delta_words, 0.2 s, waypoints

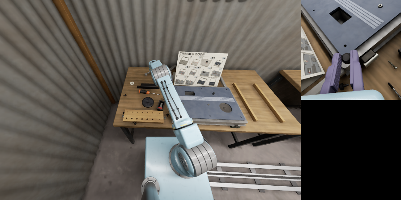R 170 612 614, 73 45 -52, -57 -1 -82, 16. Base. Head 0 55. Camera 741, 0 82 57, 100 0 0

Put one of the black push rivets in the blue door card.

R right 18 down 10 near 3 ccw 3 tipright 2 close 16
